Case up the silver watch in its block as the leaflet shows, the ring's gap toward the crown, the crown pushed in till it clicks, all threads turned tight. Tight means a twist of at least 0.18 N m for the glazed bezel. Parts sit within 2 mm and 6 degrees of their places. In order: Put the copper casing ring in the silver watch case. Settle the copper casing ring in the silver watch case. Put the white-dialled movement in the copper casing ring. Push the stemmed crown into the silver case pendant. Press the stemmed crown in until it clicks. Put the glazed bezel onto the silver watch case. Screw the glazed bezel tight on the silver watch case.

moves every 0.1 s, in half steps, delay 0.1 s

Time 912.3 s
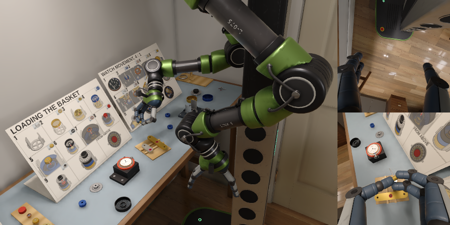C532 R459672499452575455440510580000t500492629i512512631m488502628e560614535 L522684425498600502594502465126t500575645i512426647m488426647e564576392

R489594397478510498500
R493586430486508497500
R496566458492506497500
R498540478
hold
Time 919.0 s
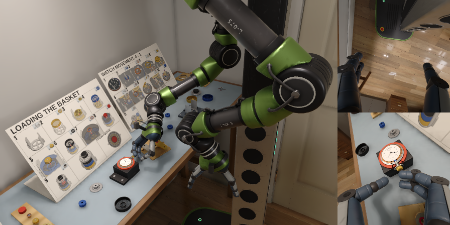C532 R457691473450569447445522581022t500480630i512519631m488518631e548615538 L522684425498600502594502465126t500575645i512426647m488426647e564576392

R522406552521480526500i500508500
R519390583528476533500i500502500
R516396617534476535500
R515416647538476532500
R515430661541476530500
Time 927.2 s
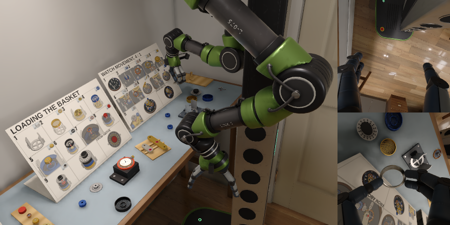C532 R498671587518597482541476412041t500471629i512529631m488528631e558613522 L522684425498600502594502465126t500575645i512426647m488426647e564576392

R401502337501446494500
R402502333504444500500
R408502331504442504500
R415504326503438510500
R421504323501436514500
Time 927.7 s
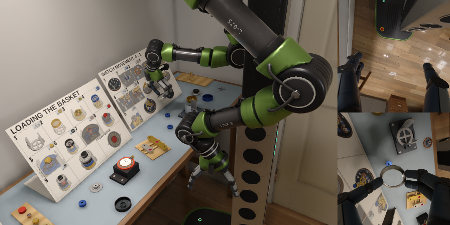C532 R479671555527596493569476432041t500471629i512529631m488528631e561614533 L522684425498600502594502465126t500575645i512426647m488426647e564576392

R429506320498434518500
R437508320496432519500
R441508317492430521500
R445508317490430521500
R447508317488430519500
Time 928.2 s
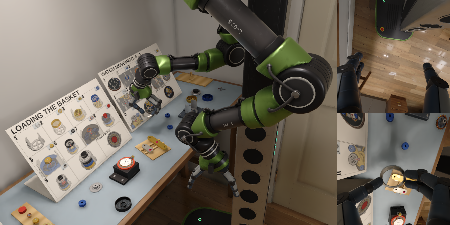C532 R465672520517598505594485469040t500471629i512529631m488528631e553615540 L522684425498600502594502465126t500575645i512426647m488426647e564576392

R447508317488432519500
R449508316488434515500
R449510318487436513500
R450514332489442509500
R456520352493450507500
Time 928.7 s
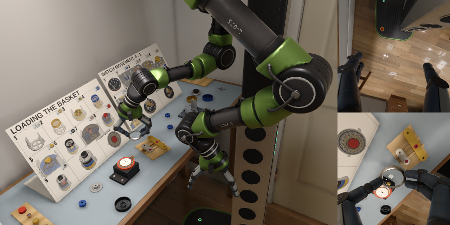C532 R454674484504600503599496516041t500471629i512529631m488528631e540615534 L522684425498600502594502465126t500575645i512426647m488426647e564576392

R468526391494464505500
R480528428496474502500
R490522463496486502500
hold
hold
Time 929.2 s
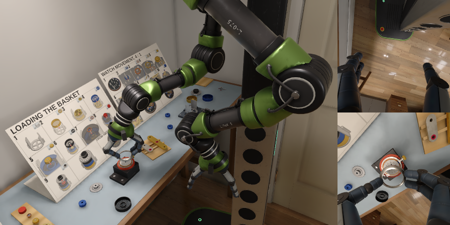C532 R448678463500600501592499540041t500471629i512529631m488528631e529614525 L522684425498600502594502465126t500575645i512426647m488426647e564576392

hold
hold
hold
hold
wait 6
R497508512500494500500
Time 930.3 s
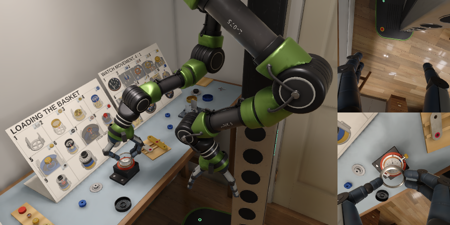C532 R447679462500600500591500541041t500471629i512529631m488528631e529614525 L522684425498600502594502465126t500575645i512426647m488426647e564576392

R494518519500488500500
R494528521500484500500
R494532517500482500500t500516493i500487493m500487495
R497530512
R499522506
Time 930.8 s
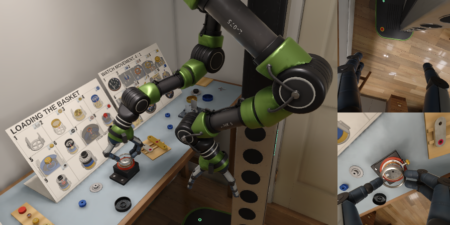C532 R446683465500600500588500547041t500471629i512529631m488528631e529614526 L522684425498600502594502465126t500575645i512426647m488426647e564576392

R500516504
R500512502
R500508502
R500506502
R500504502
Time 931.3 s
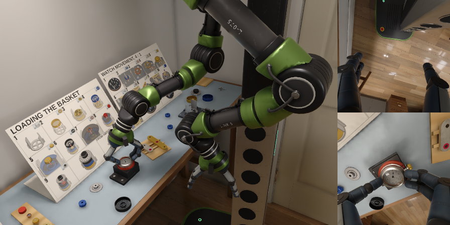C532 R446686465500600500587500550041t500471629i512529631m488528631e529614526 L522684425498600502594502465126t500575645i512426647m488426647e564576392

hold
hold
hold
R500502500500520500500
R500502500500546500500
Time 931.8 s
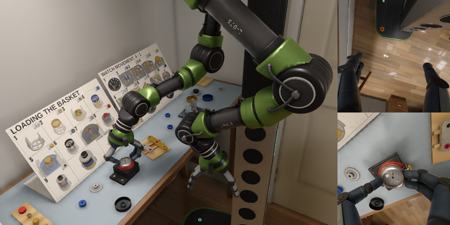C532 R446687465500600500587500550041t500471629i512528631m488528630e529614526 L522684425498600502594502465126t500575645i512426647m488426647e564576392

R502502500500578500500
R502502500500602500500
R500502500500620500500
R500502498500632500500
R500502498502638502500
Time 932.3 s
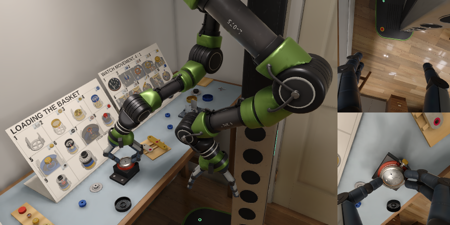C532 R446687465501600499600499502041t500471629i512528631m488528630e527613522 L522684425498600502594502465126t500575645i512426647m488426647e564576392

R498502498502642502500
R498502500502642500500
R498502500502642500500
R498502500502642500500
R498502502502642498500
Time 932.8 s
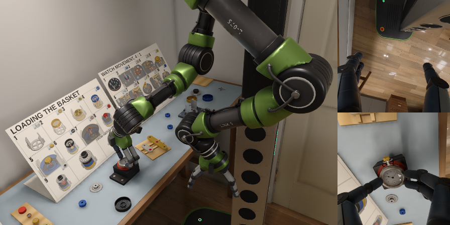C532 R446687465500600499559499419041t500471629i512528631m488528630e516607510 L522684425498600502594502465126t500575645i512426647m488426647e564576392

R498502502502642498500
R498502502502642498500
R498502504500642498500
R498502504500642498500
R500502504500640498500
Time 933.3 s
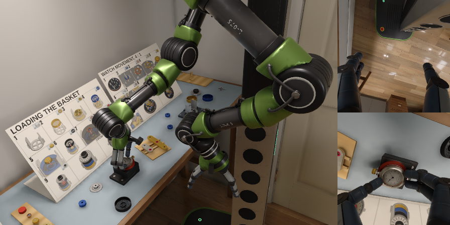C532 R445687465499600500466499406041t500470629i512528631m488528630e500597500 L522684425498600502594502465126t500575645i512426647m488426647e564576392

R500502504500640498500
R500502504498642498500
R500502504498642498500
R502502504498642498500
R502502504498642498500
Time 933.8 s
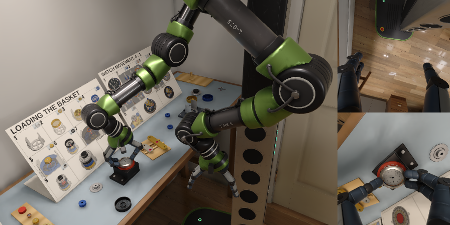C532 R445687465499600501403499474041t500470629i512528631m488528630e494595504 L522684425498600502594502465126t500575645i512426647m488426647e564576392

R502502504498642500500
R502502504498642500500
R504502504498642500500
R504502502498642500500
R504502502498642502500
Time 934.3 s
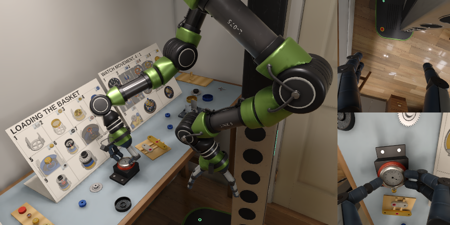C532 R445687466500600501424499565041t500470629i512528631m488528630e504605516 L522684425498600502594502465126t500575645i512426647m488426647e564576392

R504502502498642502500
R504502502498642502500
R504502502498642502500
R504502500498636502500
R504502500498628502500
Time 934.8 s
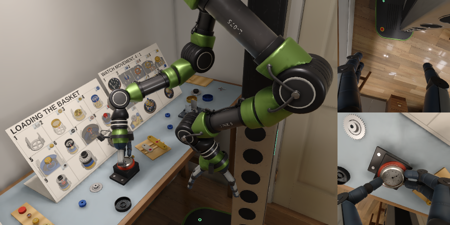C532 R446687466501600502512498599041t500470629i512528631m488528630e521612524 L522684425498600502594502465126t500575645i512426647m488426647e564576392

R502502498496606504500
R502502498496568504500
hold
R500502498498514502500
hold
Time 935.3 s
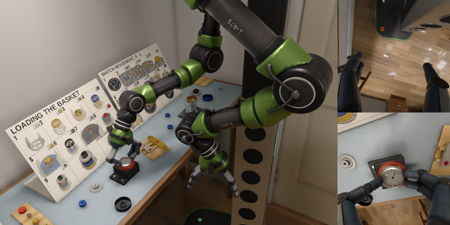C532 R446687466500600500569500572041t500470629i512528631m488528630e528614526 L522684425498600502594502465126t500575645i512426647m488426647e564576392

hold
hold
hold
R500500500
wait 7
Rt500512495i500490496m500491497
Rt500504499i500496499m500497500
Rt500499500i500501500m500501500
Rt500498500i500502500m500502500
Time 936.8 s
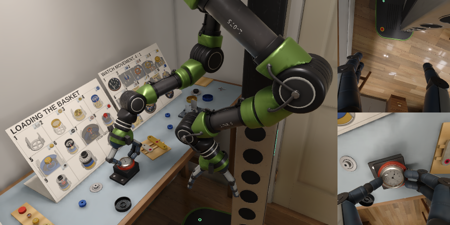C532 R446687466500600499571501571041t500470629i512528631m488528630e528614526 L522684425498600502594502465126t500575645i512426647m488426647e564576392

hold
R500500502
hold
Ri500501500
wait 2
R500496502502476500500
R500492504502448498500
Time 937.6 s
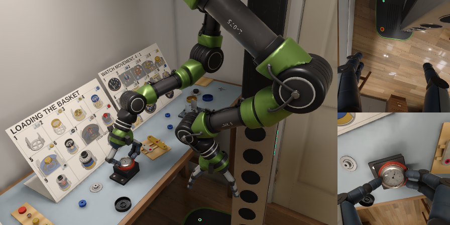C532 R446687466500600499571501571045t500469629i512531631m488530630e528614526 L522684425498600502594502465126t500575645i512426647m488426647e564576392

R500492504502414498500
R498494504500390500500
R498496500498374500500t500499501
R496498498496368500500
R496498498496364498500
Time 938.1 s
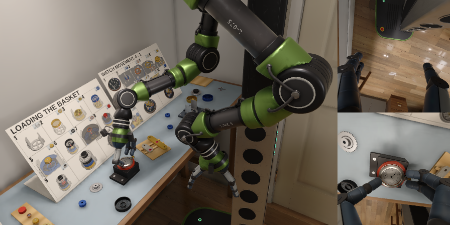C532 R446686466500600502522498597045t500468629i512531631m488530630e523613525 L522684425498600502594502465126t500575645i512426647m488426647e564576392

R496498498496364498500m500501501
R496496498498364498500
R498496498498364498500
R498496498500364498500
R500498498500366498500
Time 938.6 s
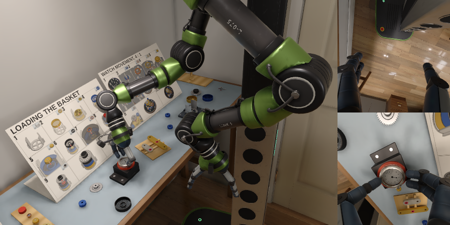C532 R445686466499600500435499576046t500468630i512531631m488531631e508607518 L522684425498600502594502465126t500575645i512426647m488426647e564576392

R500498498502366498500
R502498498502366498500
R504496498502364498500
R504496498502364498500
R504496500502366498500
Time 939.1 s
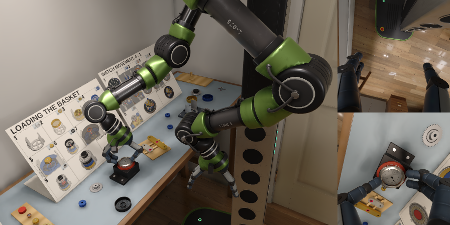C532 R445686465499600500400499492046t500468630i512531631m488531631e495597507 L522684425498600502594502465126t500575645i512426647m488426647e564576392

R504498500502366500500
R506500499502366500500
R506502499502368500500
R506502499502382500500
R504504502502400500500
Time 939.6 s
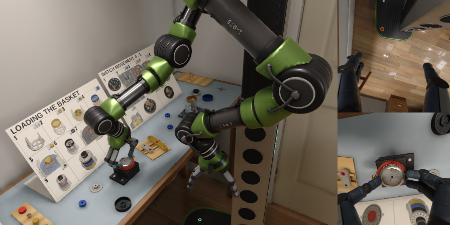C532 R445686465500600499447499415046t500468630i512531631m488531631e497595500 L522684425498600502594502465126t500575645i512426647m488426647e564576392

R504502502502434500500
hold
R500500502500486502500
R500502502
hold
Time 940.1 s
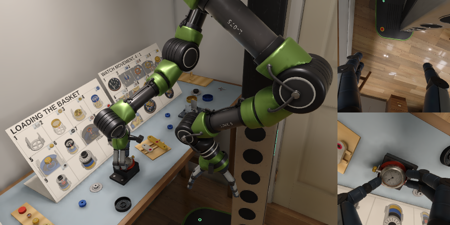C532 R446687465500600500488500401046t500468630i512531631m488531631e503599501 L522684425498600502594502465126t500575645i512426647m488426647e564576392

hold
Rt500505500i500496500m500495500
Rt500512500i500488500m500488500
Rt500512500i500488500m500488500
Rt500504498i500497498m500497498
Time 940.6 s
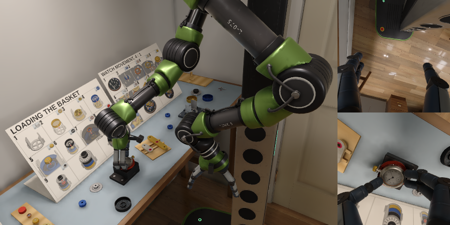C532 R446686465500600500490500401040t500470631i512528632m488528632e503599501 L522684425498600502594502465126t500575645i512426647m488426647e564576392

R502504502t500511493i500493495m500493495
Rt500517489i500489493m500489493
Rt500517491m500488494
Ri500487495m500487495
hold
hold
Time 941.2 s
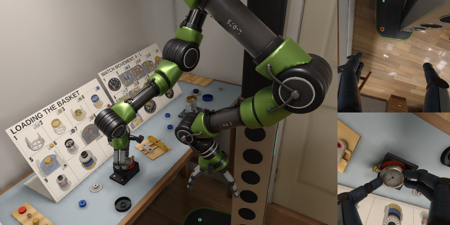C532 R446687465500600500490500401040t500471629i512528631m488528631e504599501 L522684425498600502594502465126t500575645i512426647m488426647e564576392

R500500500500520500500
R500502500500544500500
R500502502500578500500
R500502502498604500500
R500502502498622500500
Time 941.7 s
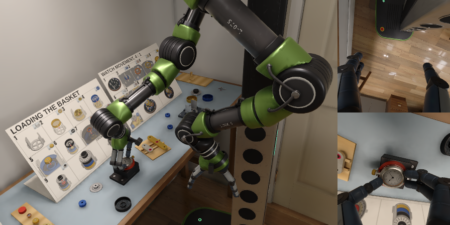C532 R445687465499600500464500407040t500470629i512528631m488528631e500597500 L522684425498600502594502465126t500575645i512426647m488426647e564576392

R500502502500630498500
R500502502500632498500
R500502504500634498500
R500502504500634500500
R500502504498634500500
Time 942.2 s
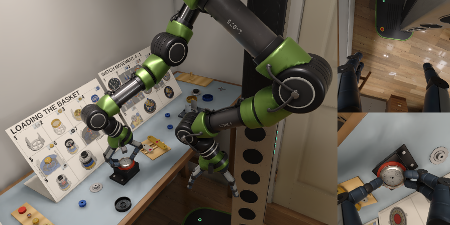C532 R445687465500600500405500469041t500470629i512528631m488528631e493594502 L522684425498600502594502465126t500575645i512426647m488426647e564576392

R500502504498634500500
R500502502498634500500
R502502502498634500500
R502502502498634500500
R502502502498636500500
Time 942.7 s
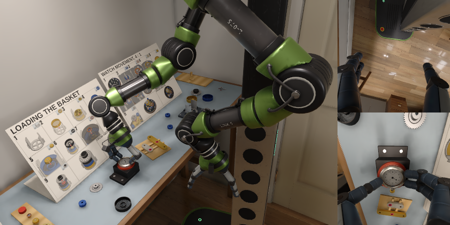C532 R445687466500600501417499556041t500470629i512528631m488528631e501603513 L522684425498600502594502465126t500575645i512426647m488426647e564576392

R502502502498632500500
R502502502498616500500
R502502502498596500500
R502502502498574500500
R502502500498558500500
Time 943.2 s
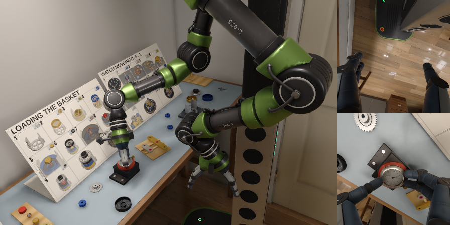C532 R446687466501600501483500599041t500471629i512529631m488528631e515610522 L522684425498600502594502465126t500575645i512426647m488426647e564576392

R500502500498548502500
R500502500500542502500
R500502500500542502500
R500502500500540500500
R500502500500540500500
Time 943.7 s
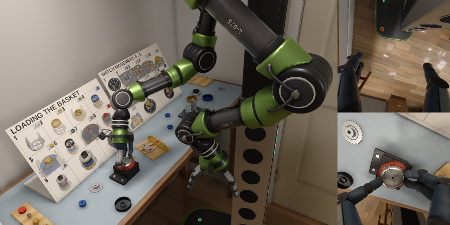C532 R446687466500600500515500599041t500471629i512529631m488528631e521612524 L522684425498600502594502465126t500575645i512426647m488426647e564576392

R500502500500540500500
R500502500500534502500
R500502500498526502500
R500502500498520502500
R500500500500500500500
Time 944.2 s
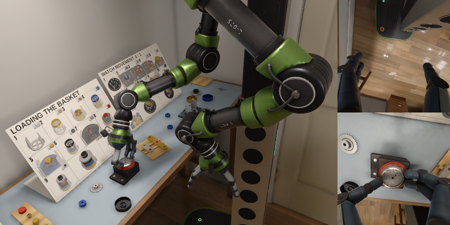C532 R446687466500600500536500593041t500471629i512529631m488528631e524613525 L522684425498600502594502465126t500575645i512426647m488426647e564576392

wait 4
Rt500515494i500488495m500488494
Rt500507498i500494498m500494498
Rt500499500i500501500m500501500
Rt500498500i500502500m500502500
Rt500497500i500502500m500502500
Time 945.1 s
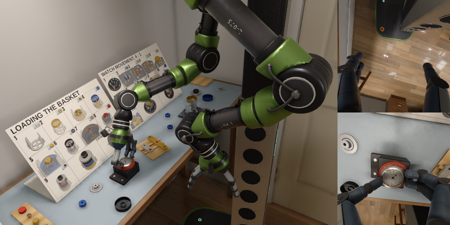C532 R446687466500600500535500594041t500471629i512529631m488529631e524613525 L522684425498600502594502465126t500575645i512426647m488426647e564576392

R500500502t500498500
hold
Ri500501500m500501500
Rt500500501
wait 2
R502482502
R504460500
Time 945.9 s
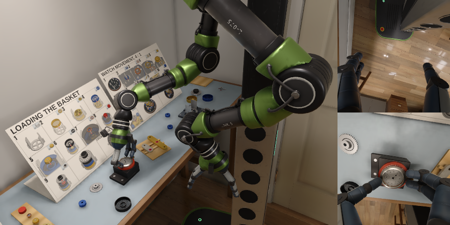C532 R446687466500600500535500594045t500468629i512531631m488531631e524613525 L522684425498600502594502465126t500575645i512426647m488426647e564576392

R513420493
R526390483
R541380474
R553388466
R549414469
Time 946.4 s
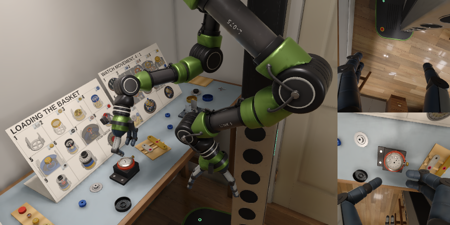C532 R450669463500600500535500594045t500468630i512531631m488531631e528614527 L522684425498600502594502465126t500575645i512426647m488426647e564576392

R538438476
R523464486
hold
R504494500
hold
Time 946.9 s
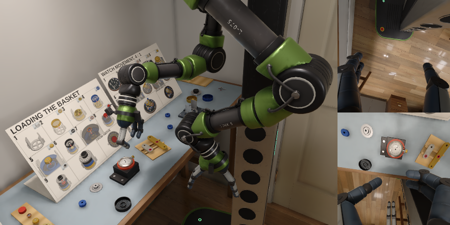C532 R456659458500600500535500594045t500468630i512531631m488531631e530614527 L522684425498600502594502465126t500575645i512426647m488426647e564576392

hold
hold
hold
hold
hold
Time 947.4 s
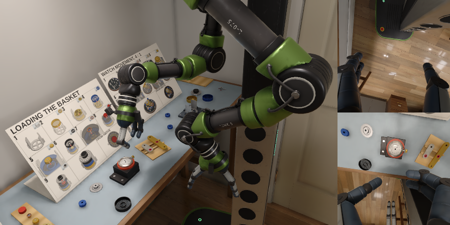C532 R456659458500600500535500594045t500468630i512531631m488531631e530614527 L522684425498600502594502465126t500575645i512426647m488426647e564576392

hold
hold
hold
hold
hold
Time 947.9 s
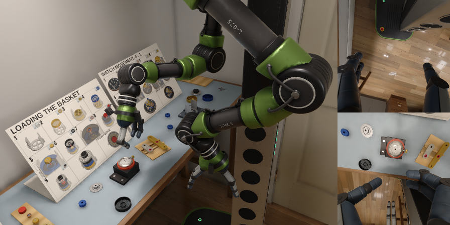C532 R456659458500600500535500594045t500468630i512531631m488531631e530614527 L522684425498600502594502465126t500575645i512426647m488426647e564576392

done
